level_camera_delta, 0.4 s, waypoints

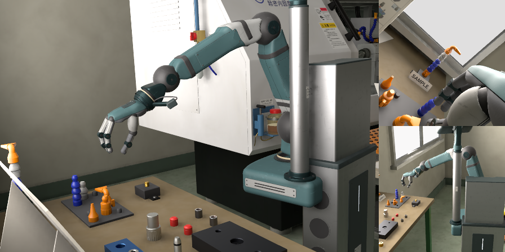R -208 265 1121, -23 97 -11, -87 -25 -42, 24, tips 15 27 124, 21 66 125, 4 66 125. Base. Camera 415, -1 19 98, 100 5 0

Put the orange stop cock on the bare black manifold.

R479538395514486475501t500499500i500501500m500501500 B500500500
